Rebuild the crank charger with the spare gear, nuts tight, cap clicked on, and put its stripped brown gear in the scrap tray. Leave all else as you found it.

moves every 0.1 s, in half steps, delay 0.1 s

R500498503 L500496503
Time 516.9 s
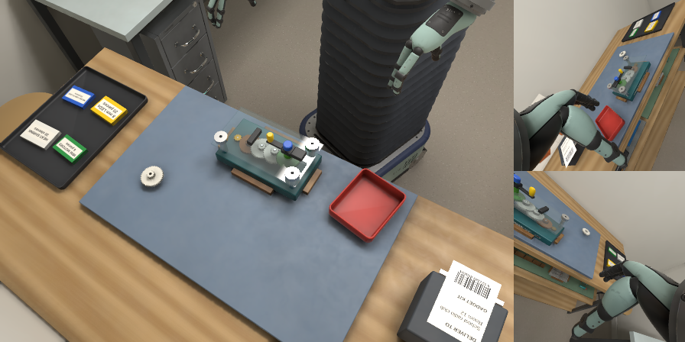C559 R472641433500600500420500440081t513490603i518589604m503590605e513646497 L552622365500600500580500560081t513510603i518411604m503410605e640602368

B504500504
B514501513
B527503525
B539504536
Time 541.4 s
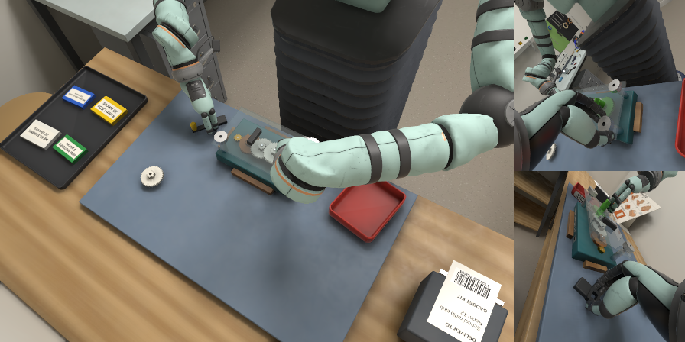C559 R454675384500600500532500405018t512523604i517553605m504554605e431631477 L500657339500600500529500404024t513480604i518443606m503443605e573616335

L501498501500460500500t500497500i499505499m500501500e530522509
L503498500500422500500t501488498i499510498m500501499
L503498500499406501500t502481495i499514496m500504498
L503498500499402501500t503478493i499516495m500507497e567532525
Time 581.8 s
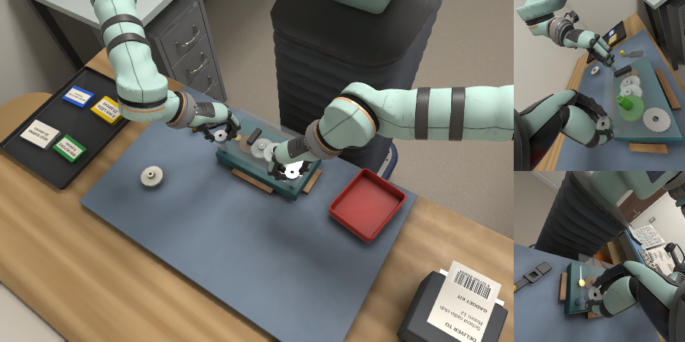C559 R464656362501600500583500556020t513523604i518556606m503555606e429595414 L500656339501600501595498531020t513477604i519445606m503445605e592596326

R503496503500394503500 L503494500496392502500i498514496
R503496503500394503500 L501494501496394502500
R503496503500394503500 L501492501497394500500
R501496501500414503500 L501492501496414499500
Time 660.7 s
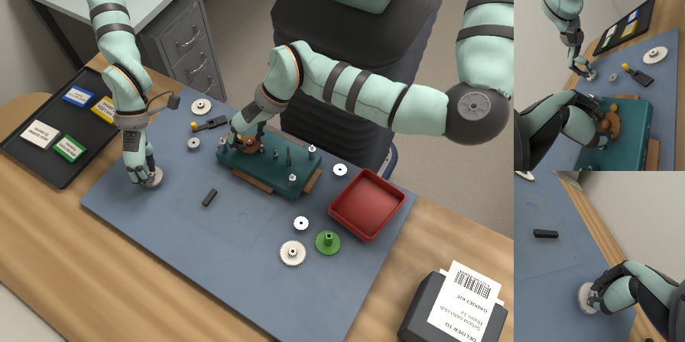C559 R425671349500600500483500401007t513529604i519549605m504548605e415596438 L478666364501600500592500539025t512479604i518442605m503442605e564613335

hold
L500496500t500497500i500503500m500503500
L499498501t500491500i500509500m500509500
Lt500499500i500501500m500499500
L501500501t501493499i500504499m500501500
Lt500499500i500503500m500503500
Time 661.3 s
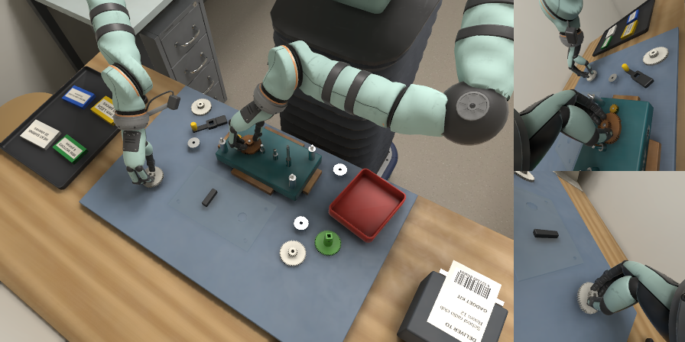C559 R425671349500600500483500401007t513529604i519549605m504548605e415596438 L478666364501600500592500539017t513475604i518446605m503445605e563613336

Lt500497500m500504500
Lt500503501m500504501
Rt503515495 Lt500501500i500501500m501500500
Lt501494499i500503499m500501500
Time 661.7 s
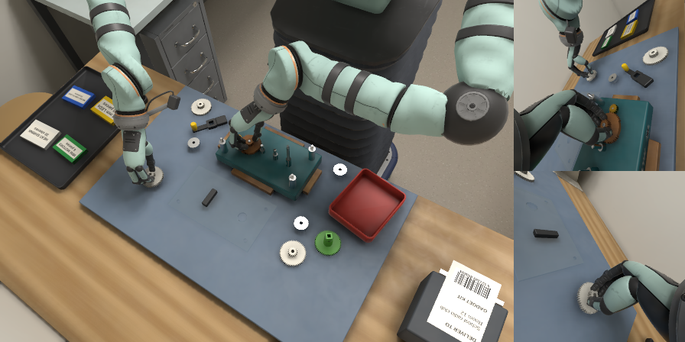C559 R425671349500600500483500401007t513529604i519549605m504548605e415596438 L478666364500600500592500539013t513475604i518449605m503449605e563613336

Lt501489497i500506498m500503498
Lt501492498i500504499m500502499
Li500504499
R501496501 L503496500t500492498i499505498m500501500
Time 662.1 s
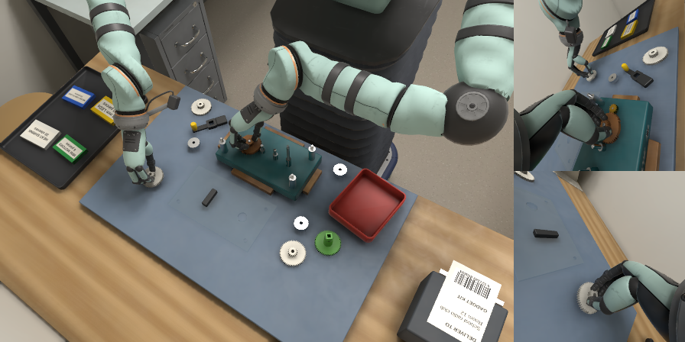C559 R425671349500600500483500401007t514529604i519549605m504548605e415596438 L478666364501600500592500539010t513472604i518450605m503450604e563613336

R501484501 L503484500t500491497i499507497m500502499
R504468501 L501470501t501490497
R517452505500498500500 L503458500i500508498m500503499
R534444510500496500500 L507448498501498501500t501489497
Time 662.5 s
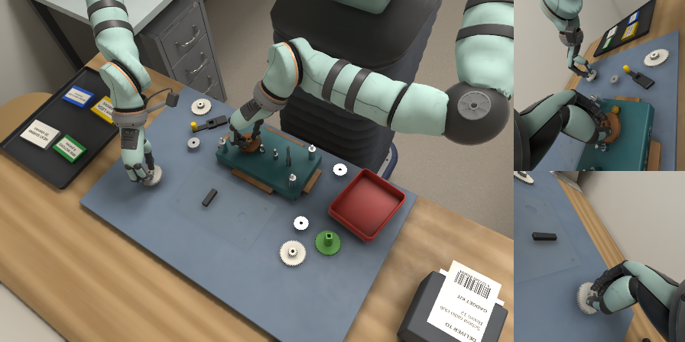C559 R425666349500600500483500401007t514529604i519549605m504548605e414592440 L478662364500600500592500539009t513472604i517451605m503451604e563611334

R560442518500494500500 L517436491501496501500
R581446524500492500500 L529428481500494500500t501489497i499508497m500503499e519452474
R594456525501492501500 L550438467500494500500t501487496i499509496m500504499
R599466526501492501500 L568454457500494500500t502486495i499511496m500505498
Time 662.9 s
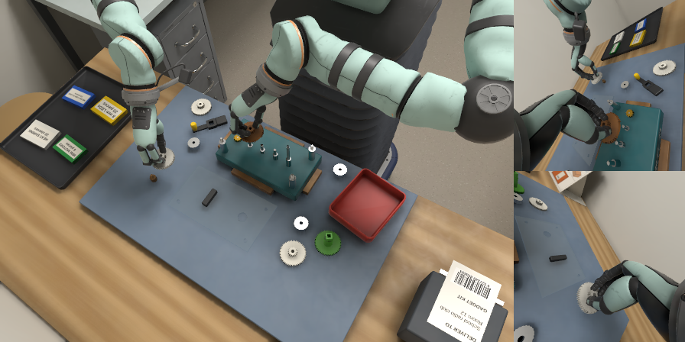C559 R442654354500600499489499401007t514529604i519549605m504548605e412588441 L484647360499600500591500542008t512472604i518451605m503451605e569602329

R603476528501492499500e506498479 L578474449500494500500t502485495
R604484529501492499500e510504471 L583494443500494497500
R604496529501492499500e517516464 L583510443500492497500i499510496
R599508526500492500500 L582520445500492500500
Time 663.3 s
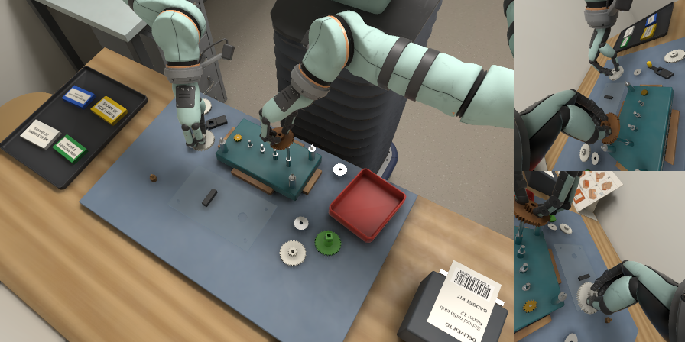C559 R462651359500600500494500400007t514529604i519549605m504548605e414589436 L499645349500600500589500546007t513471604i518452605m503451605e590597326

R581526524500492500500 L579526445500494500500
R560540518501492499500 L576532448499494499500
R534538513501492499500 L575540449499494499500
R513530507500492500500 L571544454501494499500
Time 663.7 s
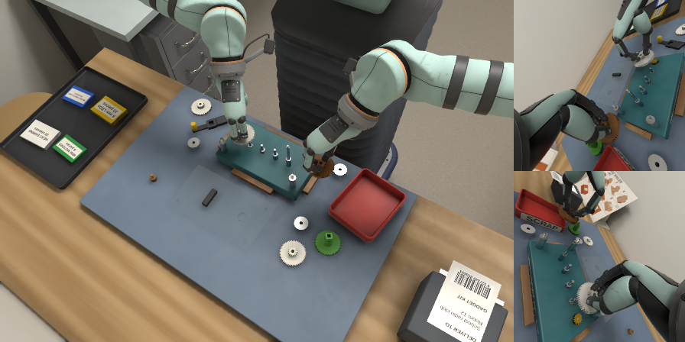C559 R478658364500600500500500400007t514529604i519549605m504548605e419598431 L519653335500600500586501551007t513471604i518452605m503451605e610595331

R503516503 L558542461501494499500
L546540469499494499500
Rt500515495i498489496m500496499 L531532482499494499500
L515524492500494500500
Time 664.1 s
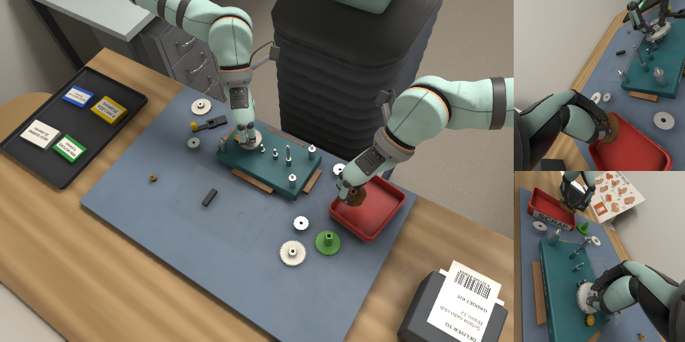C559 R479661364500600500502500400007t514529604i519550605m504548605e419600431 L529661328500600500584500554007t513471604i518452605m503451605e619595335

L504512498
hold
hold
hold
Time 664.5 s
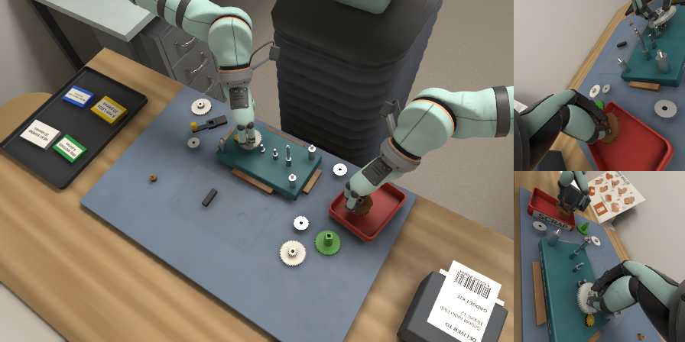C559 R479661364500600500502500400008t513529604i518550605m504548606e419599431 L530664327500600500583500556007t513471604i518452605m503451605e620596335

hold
R499498504
L499496504
hold
R500496503
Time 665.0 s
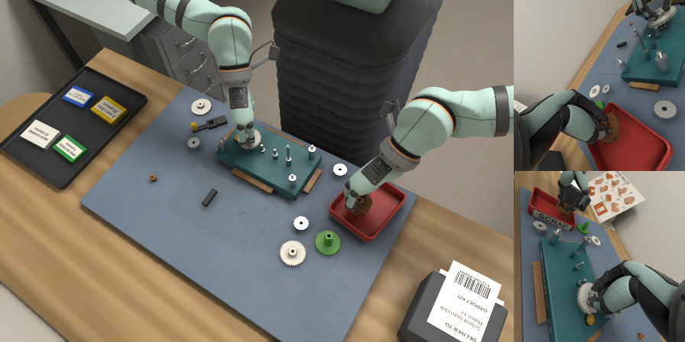C559 R478661364500600500502500400008t513529604i518550605m504548606e419600431 L530664328500600500583500556007t513471604i518452605m503451605e619596335

hold
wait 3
R499498501497500500500
R497500503494500500500
R499504504496500502500
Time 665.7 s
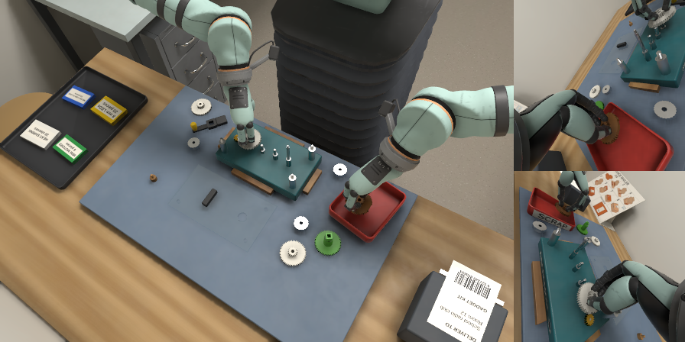C559 R478661364500600499502499400008t513529604i518550605m504548606e419600432 L530664328500600500583500556007t513471604i518452605m503451605e619596335

R500506503
R500506503
R500506503
R500506503
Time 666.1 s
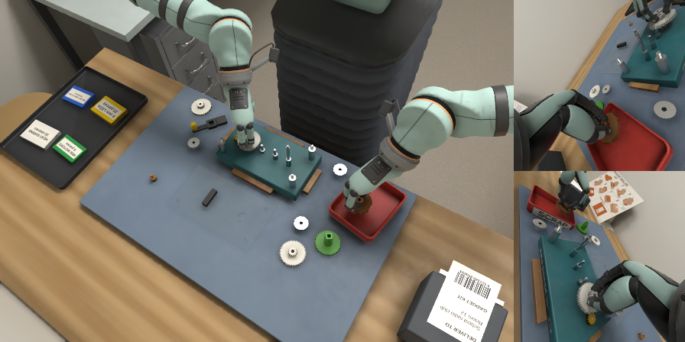C559 R478663364499600498502498400008t513529604i518550605m504548606e419602432 L530664328500600500583500556007t513471604i518452605m503451605e619596335

R500506503
R500506503
R499506501
R499506501
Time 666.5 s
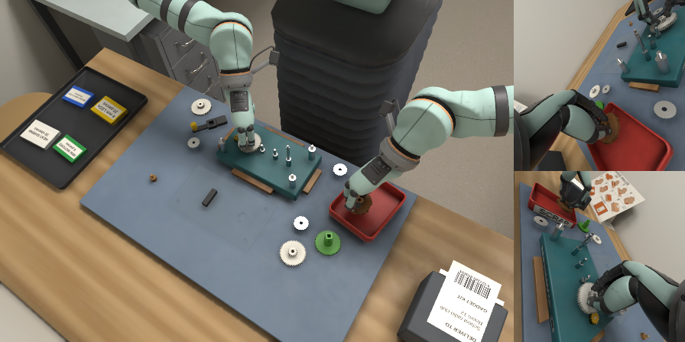C559 R478665364499600498502498400008t513529604i518550605m504548606e420603433 L530664328500600500583500556007t513471604i518452605m503451605e619596335

R500506503
R500504503 Lt501486495m501506498
L499496501
hold
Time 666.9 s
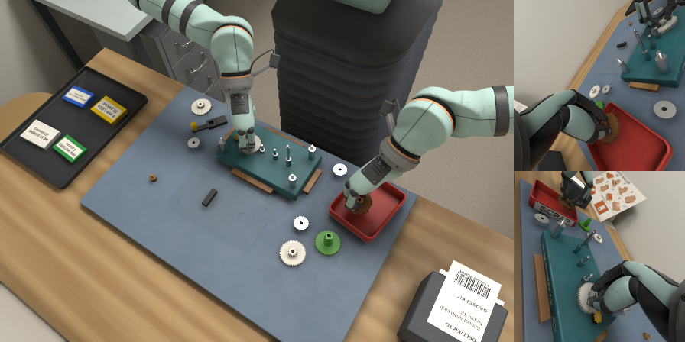C559 R478666364499600498502498400008t513529604i518550605m504548606e420604433 L530664328500600500583500556007t513471604i518452605m503451605e619596335

hold
Rt501513496m500496498 L500500503
Rt500507498i500495498m500498499 L500510503497500500500
Rt500499500i500501500m500501500 L500520503496500502500
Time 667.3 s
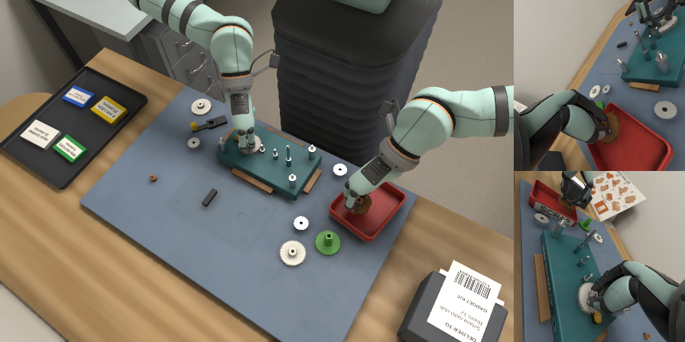C559 R478666364499600498502498400008t513529604i518550605m503548605e420604433 L530665328500600499583500556007t513471604i518452605m503451605e619597336

L500524503496500502500
Rt500498500i500502500m500502500 L502524504496500502500e496518504
Rt500498500i500502500m500502500 L502520504494500503500e500516506
R500496503t500497500i500503500m500504500 L500514503e497516506
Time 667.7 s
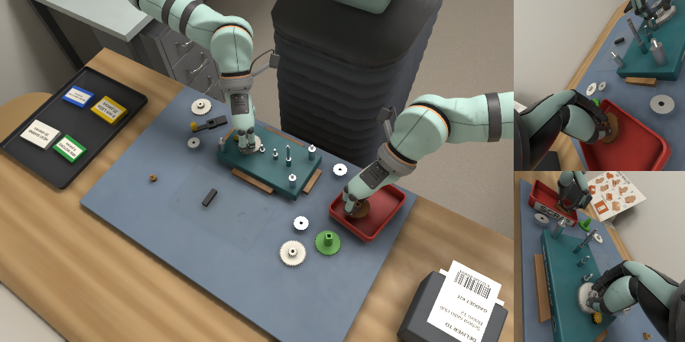C559 R478666364499600498502498400012t513527604i518552605m503550605e420604433 L530671328498600496583503556007t513471604i518452605m503451605e619601337

R500484503t500490500i500510500m500512500 L500506503497500500500e497508503
R499470504t500486500i500514500m500516500
R491462513t500486500i500513500m500515500
R478462523t500491500
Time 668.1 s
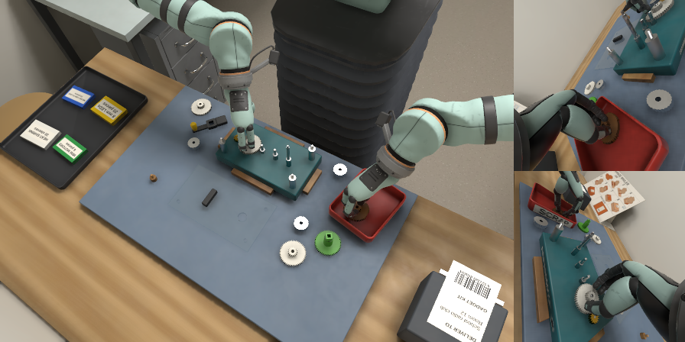C559 R478662365499600498502498400033t513517605i518563606m503562606e418600434 L530672328498600495583504556007t513471604i518452605m503451605e619602337

R460476542
R443494561501500499500m500501500e464468573
R436508572e467468585 Lt500486495i499508497m501506496
R435516573503500500500
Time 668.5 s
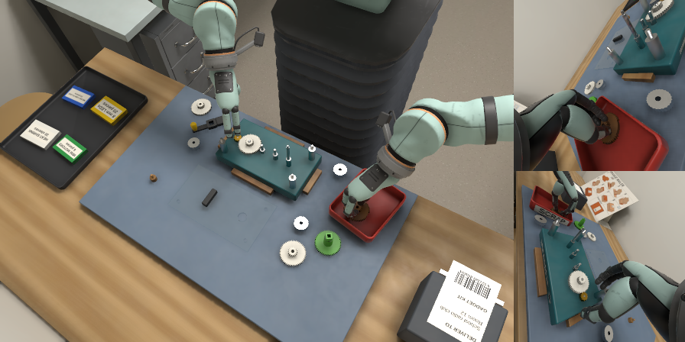C559 R468659375500600498502498400045t513510605i518568605m503569606e411594449 L530672328498600495583504556007t513471604i518452605m503451605e619602337

R434524570
R439530566
R447528560
R456524550
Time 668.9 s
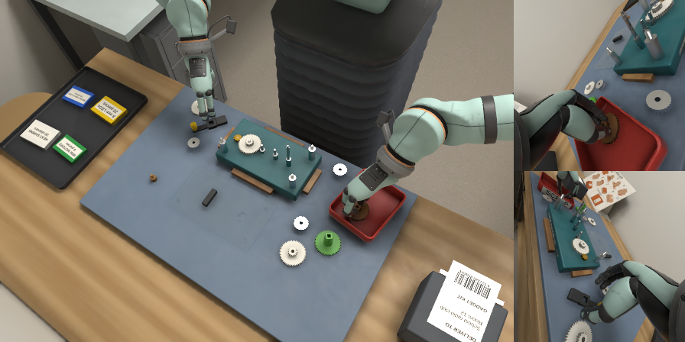C559 R452665392500600499502499400046t513510605i518568605m503569606e409589468 L530672328498600495583504556007t512471604i517452605m503451604e619602337

R470520535503500500500
R482514522
R490506510
hold
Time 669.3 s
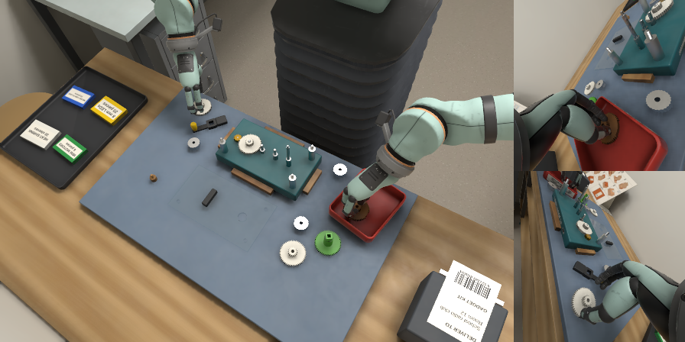C559 R447669397500600500503500400046t513510605i518568605m503569606e409588473 L530672328499600495583504556007t512471604i517452605m503451604e619602337

R501498501
hold
hold
hold
R503498500
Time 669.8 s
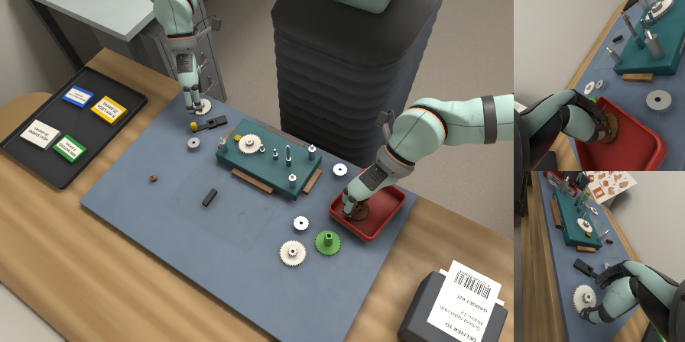C559 R447669397500600500502500400046t513510605i518568605m503569606e409588473 L530672328499600495583504556007t512471604i517452605m503451604e619602337

L501498501
hold
hold
R501504501t500506500i500494500m500494500 L501498501t501493498i500504499m500503499
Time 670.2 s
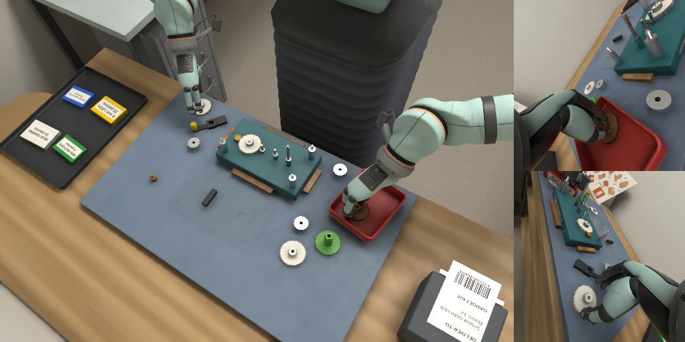C559 R447670397500600500503500400045t513510605i518568605m503568606e409588473 L530672328498600495583504556007t512471604i517452605m503450604e619602337

R501512501t500512500i500489500m500488500 Lt500501500i500501500m500501500
R501514501t500512500i500488500m500487500 Li500499500m500499500
R501510501t500511500i500487500m500487500 Lt500502500i500499500m500498500
R501504501t500511500i500489500m500491500 Lt500502500i500498500m500497500
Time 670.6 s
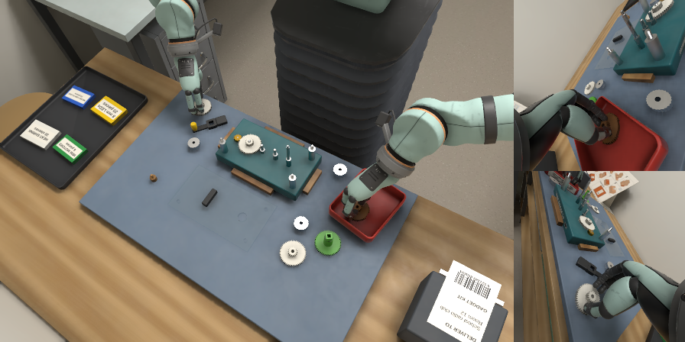C559 R447672397500600500502500400022t513522605i518556606m503556606e410591472 L530672328499600495583504556011t512473604i517450605m503449605e619602337

R501500501t500509500i500494500 L501496501t500502500i500497500m500497500
Rt500504500i500495500m500495500 L500482500t500509500i500489499m500491500
Rt500502499i500496499m500498499 L497468497500502500500t501514500i500485500m500486500
R501498501t501507497i499493497m500497498 L478458485501506501500t501514500i500485500m500487500
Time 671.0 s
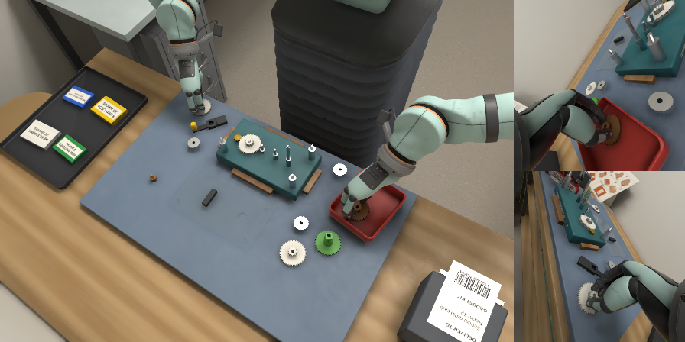C559 R447673397500600500502500400010t513527605i518550606m503549606e410591472 L529669327498600495583504555027t512480604i517441605m503441605e619600337

R501500501t501512496i499491497m500497498 L457456470503508500500
R500500500t501510497i499494498m500498499 L436464457501510499500m500496500
Rt501510497i499493498 L422474446501510499500
Rt502511496i499492497 L416486443503510500500
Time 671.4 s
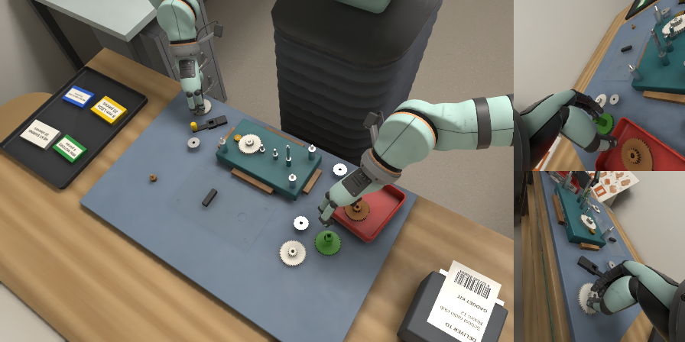C559 R448673397500600500502500400009t512528604i518549606m503549605e410591472 L516662318499600497587502549044t513489604i517432605m503432605e608596330

L417500445503510500500
Rt502512496i500491497m501497499 L430516451500510500500
Rt501510497i500492497 L446528464500508500500
Rt501511497 L468530478500508500500
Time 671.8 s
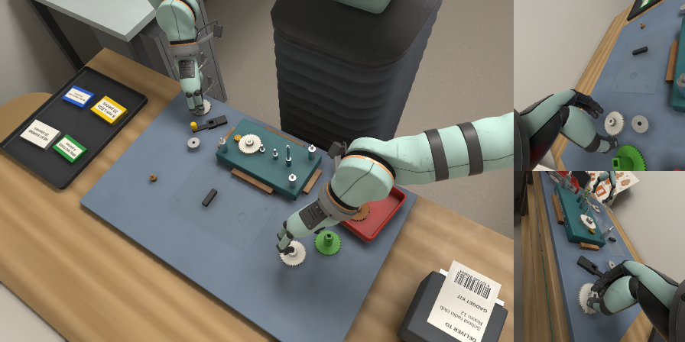C559 R447673397500600500502500400008t513528604i518549605m504549605e410591472 L499666307500600500591500542045t513490604i517432605m503432605e591598327

Rt501510497m500498499 L488528492500508500500
L499514499500506500500
Rt502511497 L501502501
hold
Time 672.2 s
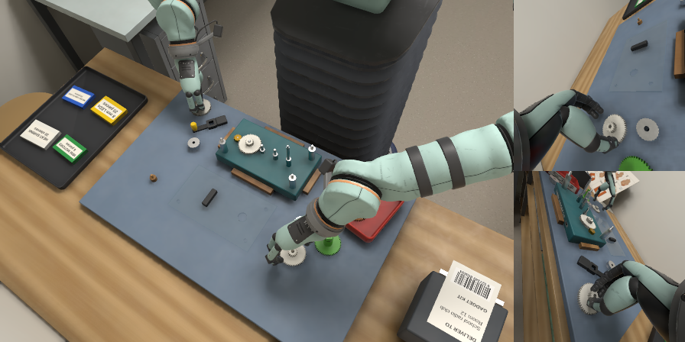C559 R447673397500600500502500400008t512528604i518549605m504549605e410591472 L498669306500600500592500539045t513490604i517432605m503432605e588600327

hold
L501506501t500497500i500503500m500502500
L502514504t500491500i500508500m500508500
L502514504t500488500i500512500m500512500
L501510501t500488500i500512500m500511500
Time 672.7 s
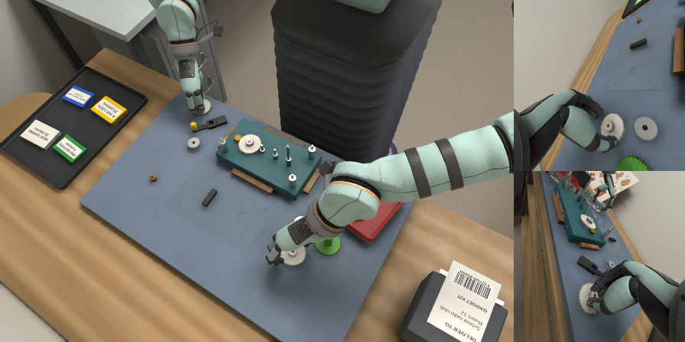C559 R447673397500600500502500400008t512528604i518549605m504549605e410591472 L498672306500600500592500539032t513483604i517439605m503438605e587602328

L501504501t500490500i500512500m500511500
L501500501t500490500i500506500m500510500
Lt500496500i500506500m500505500
Lt500497500i500504500m500504500
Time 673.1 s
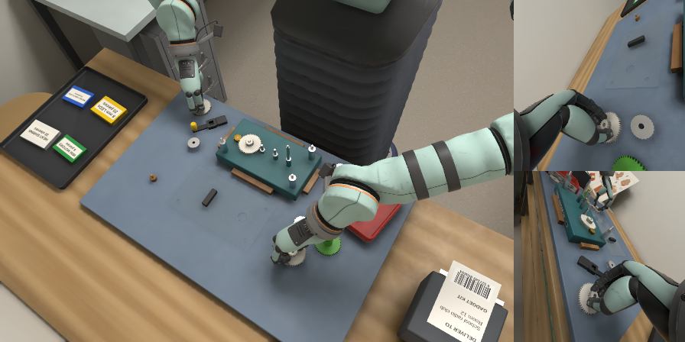C559 R447673397500600500502500400008t512528604i518549605m504549605e410591472 L498673306500600500592500539012t513473605i517448606m503449605e587602328

L501498501t500498499i500504499m501500500
L501500501t501491497i500506498m501502499e494494497
Lt501489496i500507497m500502498
hold
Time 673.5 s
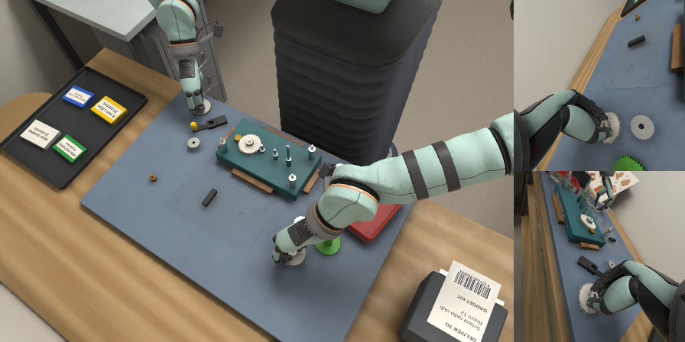C559 R447673397500600500502500400008t512528604i518549605m504549605e410591472 L498673306500600500592500539010t513473604i518451605m504451605e587601328

Lt501489496i499507497m500503499
Lt501491497i499506498
hold
hold
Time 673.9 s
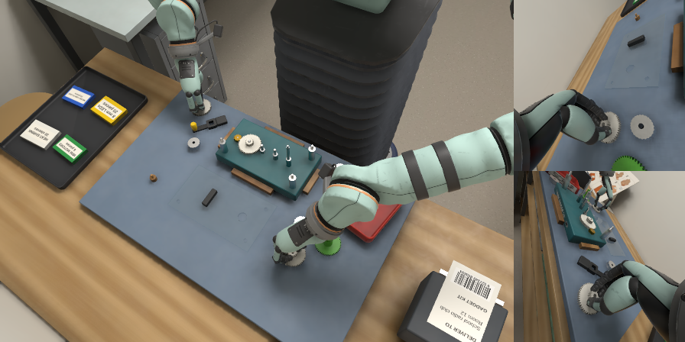C559 R447673397500600500502500400008t512528604i518549605m504549605e410591472 L498673306500600500592500539009t512472604i518451605m503451605e587601328

hold
L503484503
L500466508
Rt503512496 L494452527
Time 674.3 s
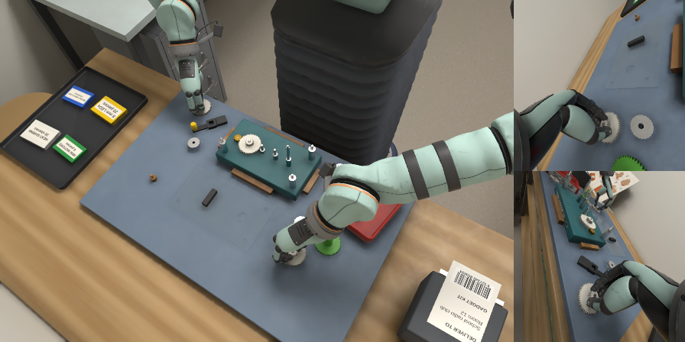C559 R447673397500600500502500400008t512528604i518549605m504549605e410591472 L498670307500600500592500539009t513472604i517451605m503451605e588600327

Rt503511496 L488444551
L484446570t502490497
Rt502510497 L482454581t502489496i500508497m500504498
L478462588t502487496i500509497
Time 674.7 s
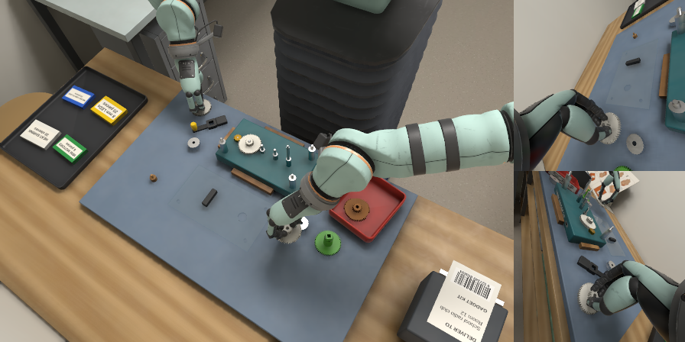C559 R447673397500600500502500400008t513528604i518549605m504549605e410591472 L495659321500600499592500539008t513471604i518451605m503451605e588597326

L476468590m500505498
L479474590
L479480593
L476488593
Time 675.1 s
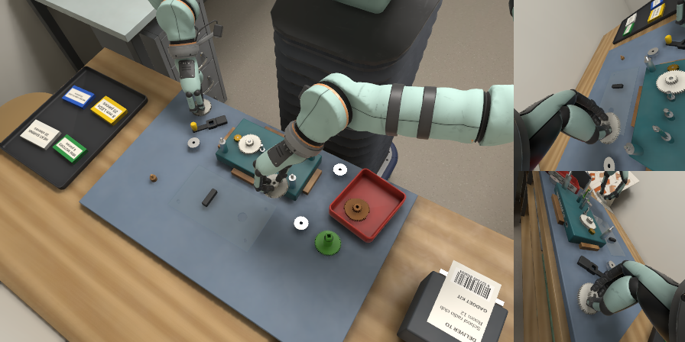C559 R447673397500600500502500400009t513528604i518549605m504549605e410591472 L490654338500600499592500539007t514470604i518452605m503450605e581599327

L479496590
L483508577
L486518558
L493522537
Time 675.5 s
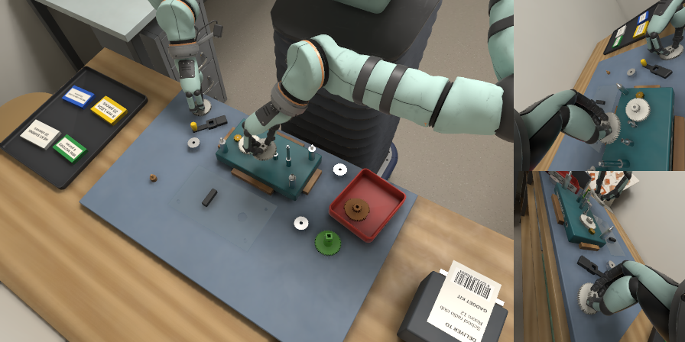C559 R447673397500600500502500400008t513528604i518549605m504549605e410591472 L485656358500600499592500539007t514470604i518452605m503450605e571605330

L499520518t499493498i499505498m501504498e490512507
L502510507
hold
hold
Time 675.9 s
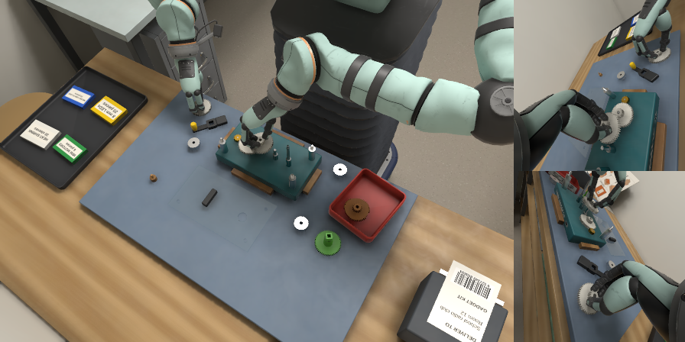C559 R447673397500600500502500400009t513528604i518549605m504549605e410591472 L484659360500600500592500539008t513471604i518452605m503451605e570607331

Lt500492497
hold
hold
L503498500
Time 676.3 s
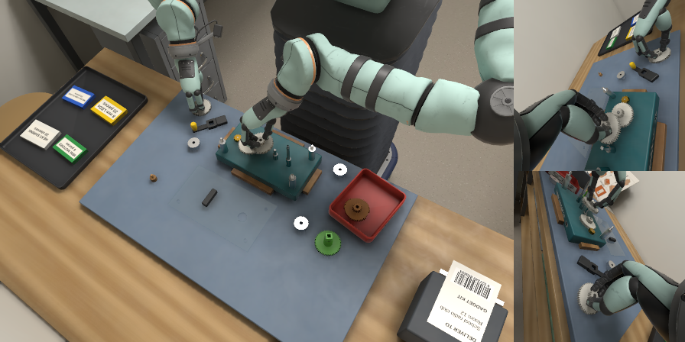C559 R447673397500600500502500400009t513528604i518549605m504549605e410591472 L484659360500600500592500539008t513471604i518452605m504451605e570607331

hold
hold
hold
L504498501499500504500
L504500504496500507500
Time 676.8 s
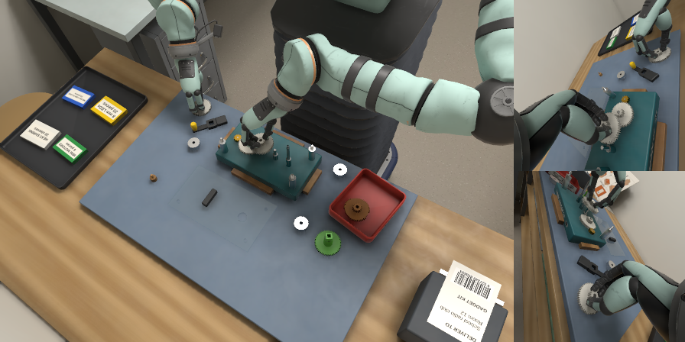C559 R447673397500600500502500400008t513528604i518549605m504549605e410591472 L485659360499600499592501539008t513471604i518452605m504451605e571607331

L503504503496500507500
L503506503
L501506501
L501506501
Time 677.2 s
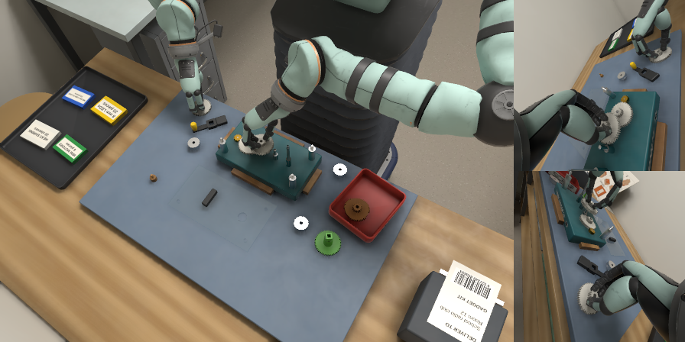C559 R447673397500600500502500400008t513528604i518549605m504549605e410591472 L485661360496600497592505539008t513471604i518452605m504451605e572610332

Rt500510497m500499500 L503506500
L503506500
L501506501
L501506501
